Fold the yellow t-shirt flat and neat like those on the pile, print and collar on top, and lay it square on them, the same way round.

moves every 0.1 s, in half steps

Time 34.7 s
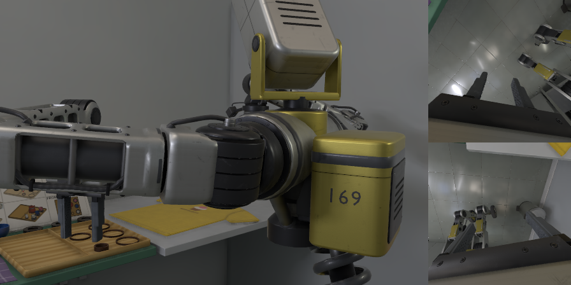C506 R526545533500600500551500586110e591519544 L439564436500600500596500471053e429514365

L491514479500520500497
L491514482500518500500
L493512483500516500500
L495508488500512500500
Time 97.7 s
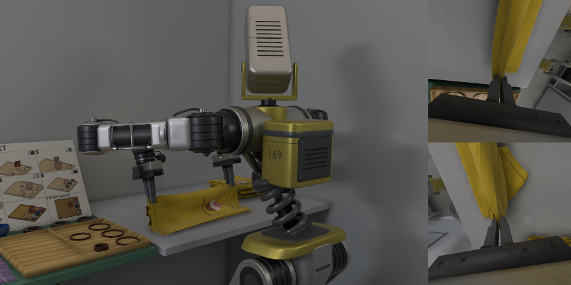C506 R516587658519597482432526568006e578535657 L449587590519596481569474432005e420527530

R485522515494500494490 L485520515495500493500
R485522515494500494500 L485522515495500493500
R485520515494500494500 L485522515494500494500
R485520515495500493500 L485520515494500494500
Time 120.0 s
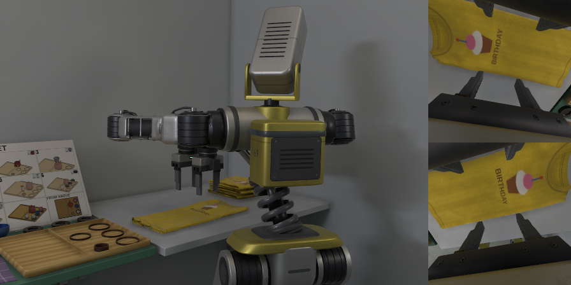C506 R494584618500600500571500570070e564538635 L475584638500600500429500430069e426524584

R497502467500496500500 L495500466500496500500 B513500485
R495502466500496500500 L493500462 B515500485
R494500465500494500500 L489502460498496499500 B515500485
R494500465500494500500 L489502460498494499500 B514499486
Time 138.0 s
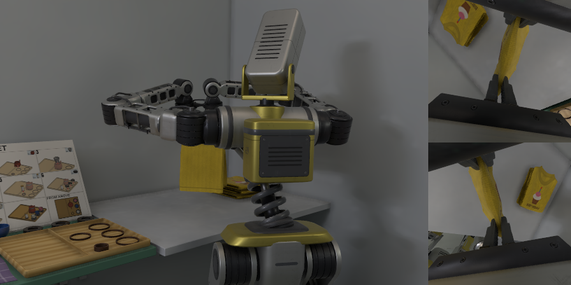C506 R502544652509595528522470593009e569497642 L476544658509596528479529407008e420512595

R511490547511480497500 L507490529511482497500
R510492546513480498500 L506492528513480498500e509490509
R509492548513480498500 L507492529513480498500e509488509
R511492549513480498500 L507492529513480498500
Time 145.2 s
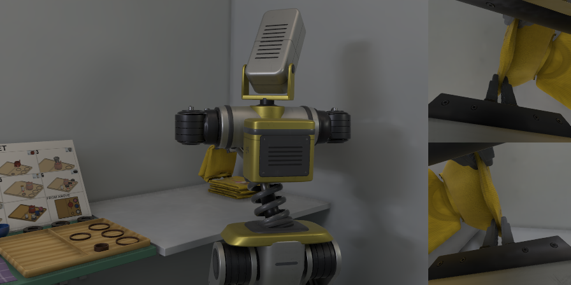C506 R522555743440538570473408527008e601529649 L502555724441539571528592472008e489523629

R514518487 L514518487
R514518487498500499500 L514518487500498500500
R512518486 L515518485
R514516487 L515518485
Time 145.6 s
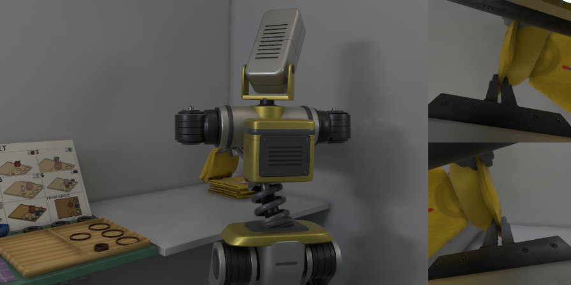C506 R525559740440539570473408528008e606531648 L505559721441539571528592472008e490525629

R514518487 L512516486e504498500
R513518489500498500500 L513516489498500499500e507498499
R513518489 L513516489
R512518486 L512520486
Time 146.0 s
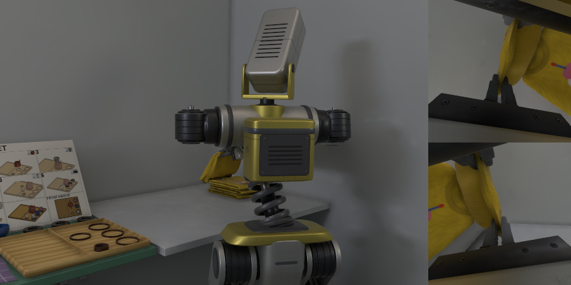C506 R528563737440539570473408528008e610533646 L508563718441540570528592472008e491525629

R514518487498500499500 L512518486500498500500
R513516489 L514516487
R513516489 L513516489
R513516489 L513518489
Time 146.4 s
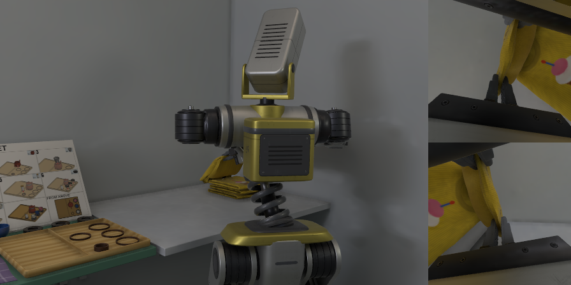C506 R531567734440540569472408529008e614535645 L511566715441540570529592472008e493527629

R511516488 L511518488498500499500
R513516489500500500500 L512516486
R512518486 L511516488
R513516489 L513516489
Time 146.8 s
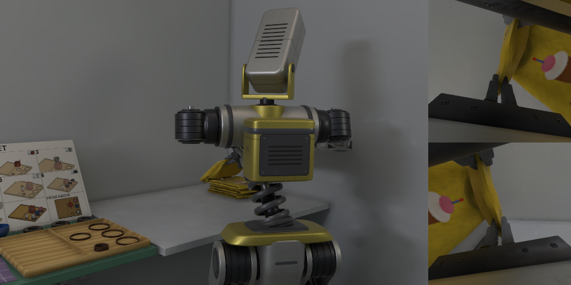C506 R533570732440540569472408529008e617538643 L514570712441541569529591471008e494529628

R513516489 L513514489500498500500
R510514489498498499500 L513514489
R511514488 L511516488
R511514488 L511516488
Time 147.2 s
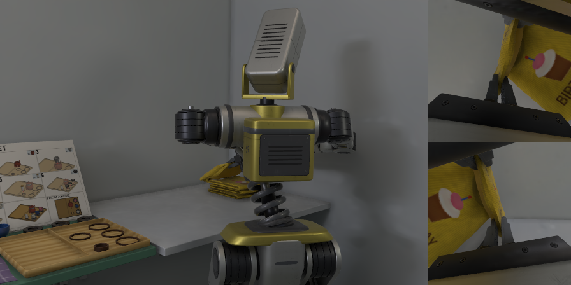C506 R536573729440541568472409530008e620539642 L516574710440541569529591471008e496531628

R513516489 L513514489498500499500
R512514490 L512514490
R508510493 L509512491
R505506496
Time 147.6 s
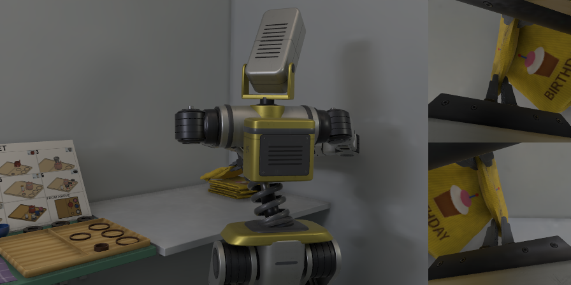C506 R538576727440541568471409530008e622541640 L519577708440542568530591470008e497533627

R501502498
hold
hold
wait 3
R505504496 L505506496
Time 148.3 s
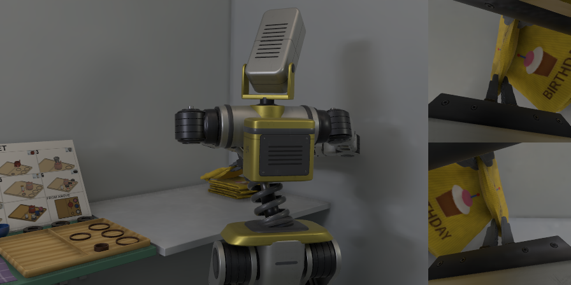C506 R538577727440541568471409530008e623542640 L519577708440542568530591470008e497533627

R509510491 L509512491
R512514490498500499500 L511514488
R512514490 L510512489500498500500
R510514489 L510514489
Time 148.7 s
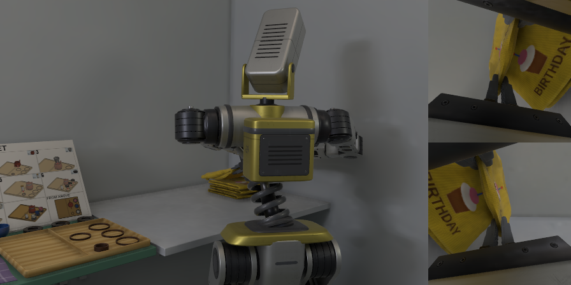C506 R541580724440542568471409531008e625543638 L521580705440542568530591470008e499535626

R510514489 L510514489498500499500
R509512491 L509512491
R509512491 L509510491
R509512491 L510512489
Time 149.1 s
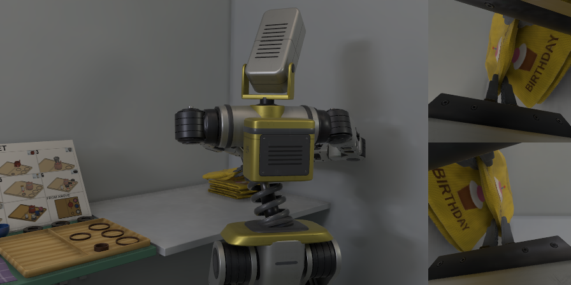C506 R543582722440542568471409531008e627545636 L523582703440543568530590469008e500536626

R509512491498498499500 L510512489500498500500
R509510491 L509510491
R509508491 L509510491
R509512491 L509510491
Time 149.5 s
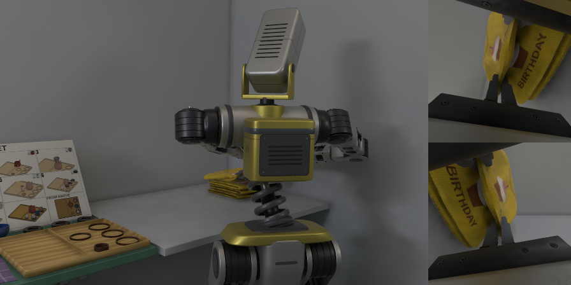C506 R545585720440543567470410531008e629545635 L525585701440543567531590469008e503538625

R509510491 L508510493
R509510491 L506510492498500499500
R508510493 L507510490
R508508493 L508508493
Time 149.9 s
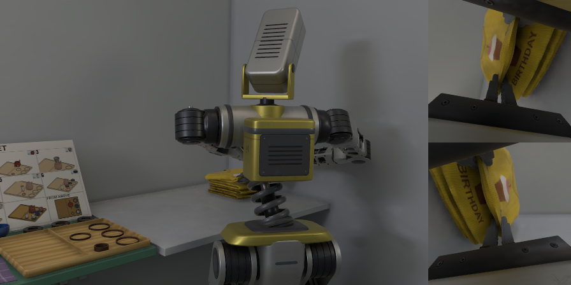C506 R547587719439543567470410531008e630546633 L527587699440544567531590469008e504539624

R506506492 L508506493
R505506496 L505504496
hold
hold
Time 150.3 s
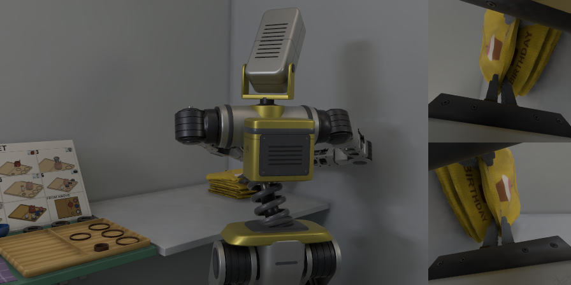C506 R547588718440543567470410531008e631547632 L528588699440544567531590469008e504540624

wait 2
R502500496499500497500 L504502497501500498500
R506502494499502497500 L506504494499502497500
R509504491497504496500 L506504492497504496500
R509506491 L506504494497506496500
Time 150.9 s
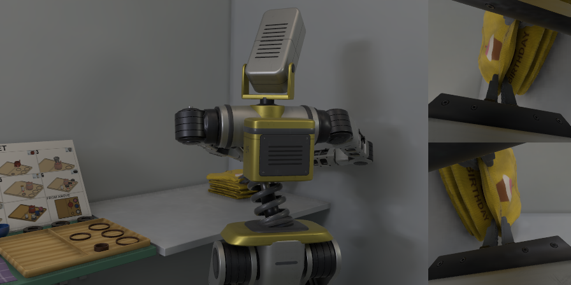C506 R548588717441545567469411533008e632547632 L529588698442545568532589468008e503540624

R508504493496502498500 L506506494497506496500
R507504495 L505506496499504497500
R504502497498502499500 L505504496499502497500
R501502498
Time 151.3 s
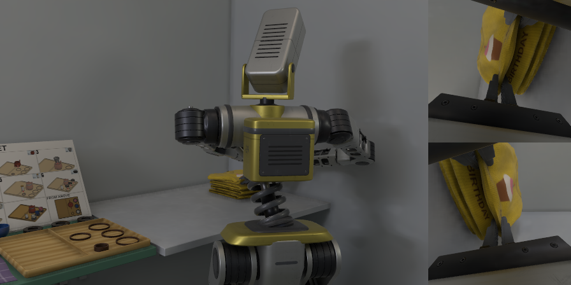C506 R550589716443547567469412535008e633547631 L530589697445546569532589466008e501540625

hold
hold
L500502500
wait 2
R499496502500500500510 L499498502500500500510
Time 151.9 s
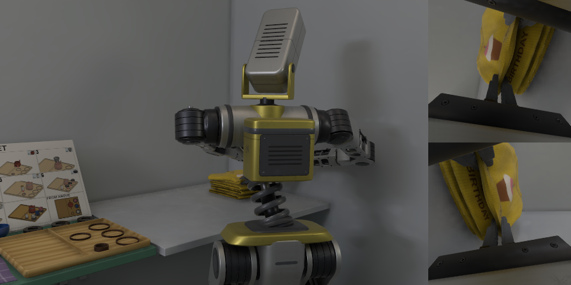C506 R550589715443547567469412535010e633548631 L530589697445547569532588466008e501540625

R497490505500500500520 L496492503500500500520
R496492503 L495492504
R495494504500500500506 L495496504498500499507
R495492504 L495494504
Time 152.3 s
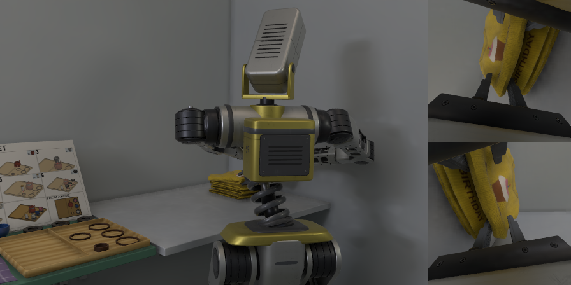C506 R549587716443547567469412535034e633547632 L529586698445547569532588466034e500538625

R499496502500500500504 L498496504498500499504
R504496497499500497500 L503498499499502497500
R510500489499502497500 L509502491500504496500
R515500485499504497500 L515502485500506496500
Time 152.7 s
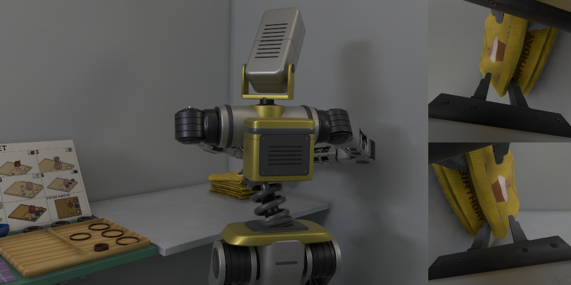C506 R550586715444548568468412535038e634546631 L530586697447548570534587465037e498538626

R517502484498504495500 L516502483498506495500
R517502484497504494500 L517504482498506495500
R518502483 L519504481499508493500
R518504483497502496500 L520504479498508492500
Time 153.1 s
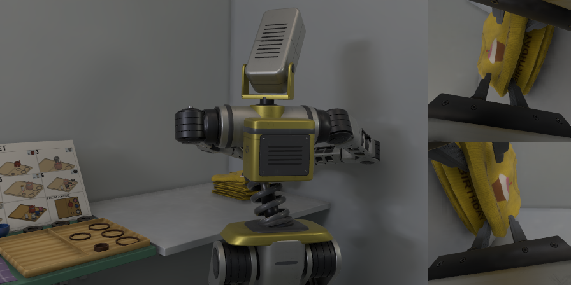C506 R554586711447551568466414538038e637546629 L534586693453551573535586463037e496538626

R518504483497504494500 L519504481498506492500
R517504484497504494500 L518504483499506493500
R515504485 L517504484498506495500
R510502489499502497500 L510504489497504496500
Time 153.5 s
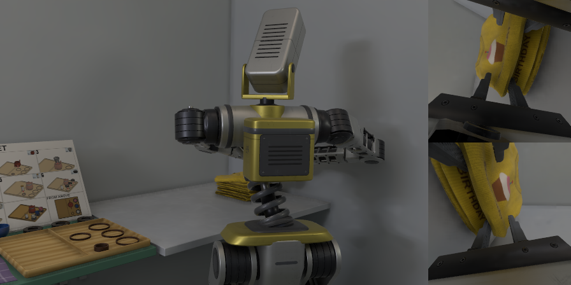C506 R557586708451553569464416540037e640545626 L537586689458553574537584461037e494538627

L505504496
R500502500
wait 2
R496502503 L499504502
R494502506 L495504504
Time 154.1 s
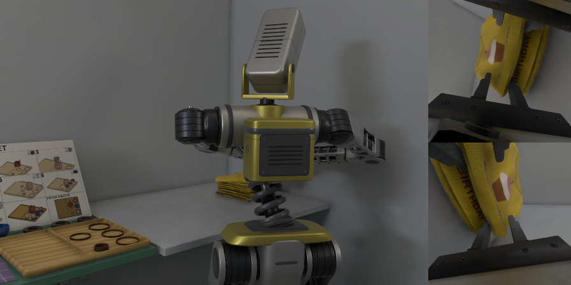C506 R557586708451554569463416540038e640545626 L537586689459553574537584460037e494538627

R490502511 L493504510
R489502512 L489504512
R489502512 L486504513
R487502511 L486504513
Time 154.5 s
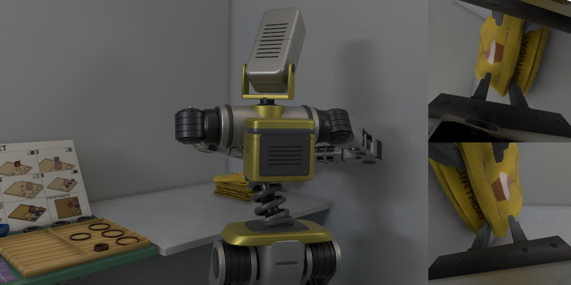C506 R555587710451554569463416540038e638546628 L535586691459554574538584460037e493538627

R486502513 L485504515
R488502514 L484504517
R487502516 L484502517
R487502516 L484502517
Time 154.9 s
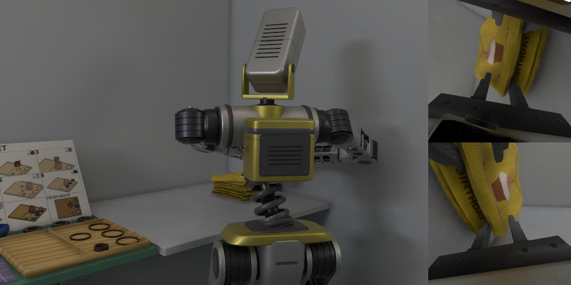C506 R553587713451554569463416540038e635546630 L533586694459554574538583460037e491538627

R488502514 L484504517
R488502514 L484504517
R488502514 L485504515
R489502512 L485504515
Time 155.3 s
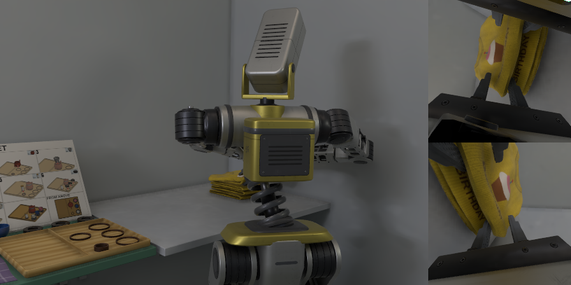C506 R550587715451554569463416540038e632546632 L530586697459554574538584460037e490537627

R489502512 L486504513
R490502511 L486504513
R491502509 L489504512
R494502508 L490504511
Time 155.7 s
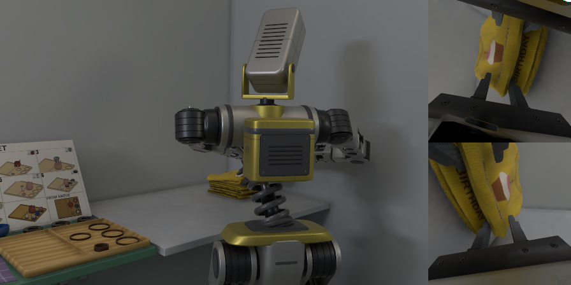C506 R548587717451554569463416540038e630547634 L528586699459554574538584460037e489537627

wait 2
R499502502
hold
L496502503
R499498502 L496500503
R499494502 L496496503
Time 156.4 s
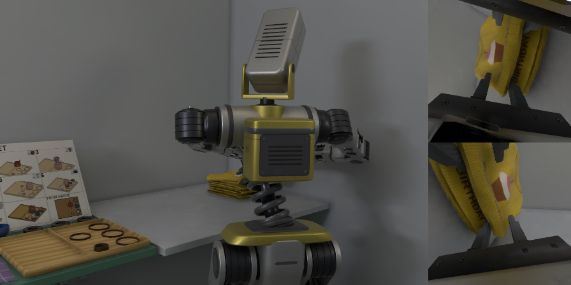C506 R548586718451554569463416540038e629546634 L528586699459554574538583460038e488537628

R499490502 L496492503
R500490500 L499490502
R504492497 L504494497
R505496496 L505496496e501490503
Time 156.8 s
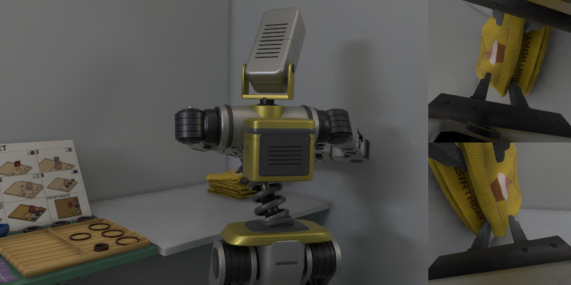C506 R548585718451554569463416540038e630546634 L528585699459554574538584460038e488536628

R507498495e510494498 L507498495
R508500493 L508498493
R507498490 L509500491
R508502489 L510502489
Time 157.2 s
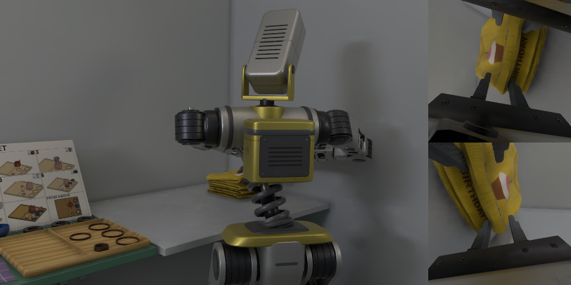C506 R549584716451554569463416540038e632545633 L530584698459554574538584460038e489535628

R511500492 L510502489
R509500491 L507500490
L506500494
hold
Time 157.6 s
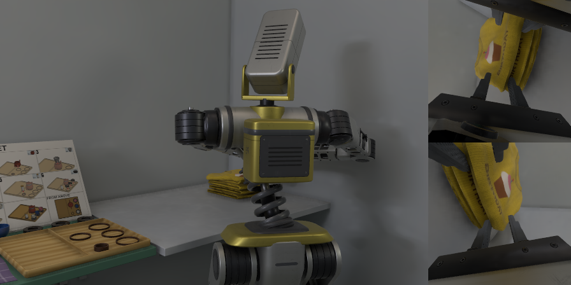C506 R551584714451554569463416540038e634545632 L531584696459554574538584460038e490536628

hold
hold
R506500494 L505500496
R510500489 L509500491
R514500487498500499500 L514500487
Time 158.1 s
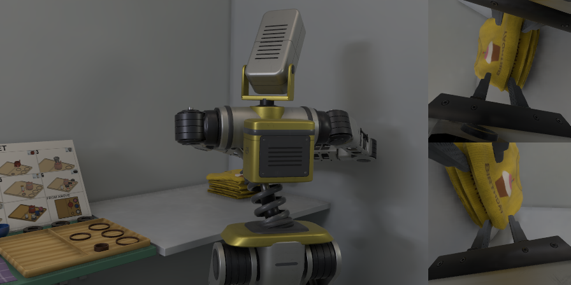C506 R552584713451554569463416540038e635545631 L532584695459554574538584460038e490536628

R514500487 L513500484498500499500
R515500485498500499500 L513500484
R516502483498500499500 L515500485499500497500
R516500483496500498500 L517500484497500496500
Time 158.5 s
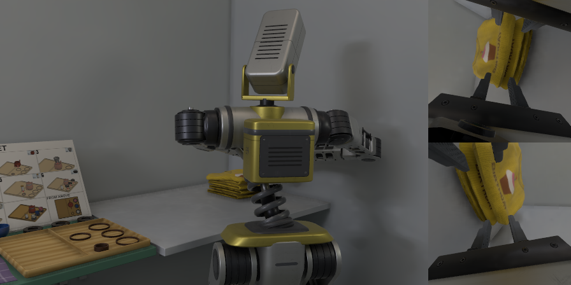C506 R556585710452555568463417541038e639544629 L535584691460555573538583459038e492536628

R516498483497500496504 L516498483497500496504
R513494484496500495500 L516494483496500495500
R512492486494500494500 L513490484494500494500
R507492490 L507492490
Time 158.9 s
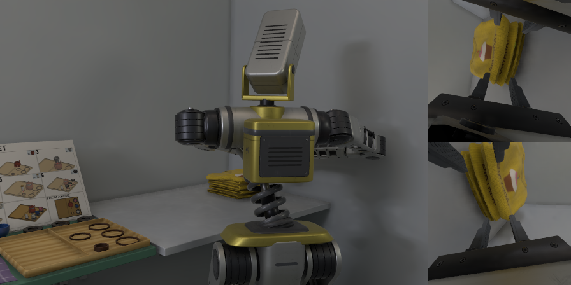C506 R559583707454559566460419544042e641541627 L539583688462559571541580456042e492536627

hold
hold
hold
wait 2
R503490495496500495506 L503490495495500497506
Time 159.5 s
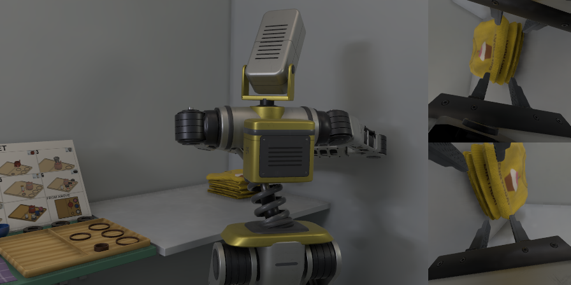C506 R559583706454559566460420544042e642541627 L539583687462559571542580456042e492536628

R504478488491500491513 L506478489490500493513
R502470488489500490500 L502470488489500490500
R499468488489500492507 L497468489489500490507
R494464490489500492500 L493464492491500491500
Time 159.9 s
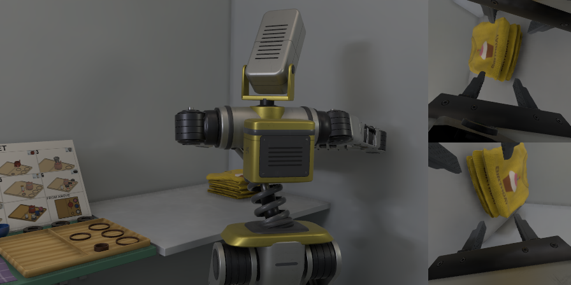C506 R560577704458567561455426550062e642536628 L539577685466567566546573450062e489533628

R493462492489500490506 L493462492491500491506
R490462493489500490500 L492462494489500490500
R491464495491500491504 L489462494489500492504e482478504
R490468497493500492500 L489468494490500493500e485480503
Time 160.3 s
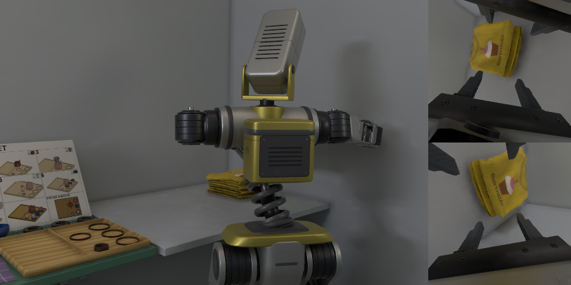C506 R558569702463574556450433555072e639532632 L538569683471574561551566445072e484529629

R491472495492500494503 L491472495492500494503e481482501
R493478496493500496500 L492478498496500495500
R496482498495500497500 L496484498497500496500
R498490499 L498490499
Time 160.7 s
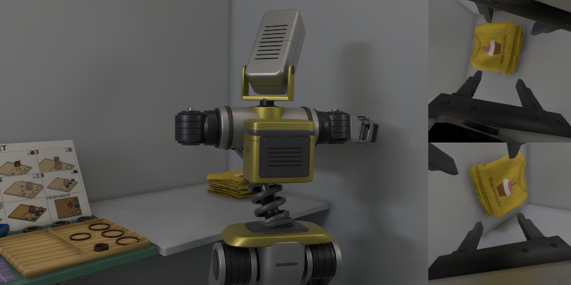C506 R556564701466578552447438558075e636529635 L536564683474577558554561442075e481526629

hold
L500500500
hold
R498500499501500498503 L499500497500500500503
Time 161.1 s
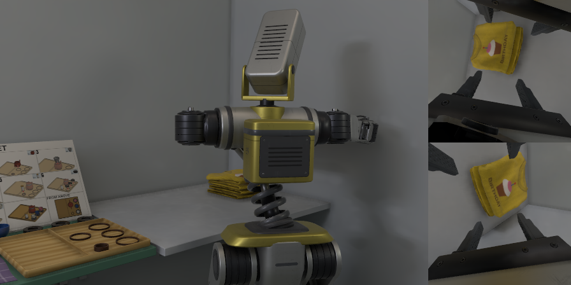C506 R556564701466578552447438558075e636529635 L536563683474577558554561442077e481526629

R497498494 L493500492498500499500
R493498487498500499504 L486498484496498498500
R489498483495500497500 L481498476495498497500
R485496481495500497504 L476496472495500497505
